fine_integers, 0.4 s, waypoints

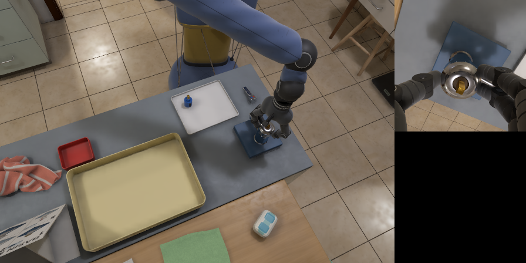R 791 152 932, 0 0 -100, -72 -70 -1, 49, tips 0 -37 176, 15 34 178, -15 35 178. Camera 1245 -154 1872, -42 4 -90, 2 100 4
79145,15206,93203,-28890,12188,-25,4924,0,-3738,17606,1517,3399,17769,-1517,3473,17763

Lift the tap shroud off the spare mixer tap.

79108,15207,94890,-28891,12154,-37,3434,0,-415,16438,1517,915,17065,-1517,987,17064
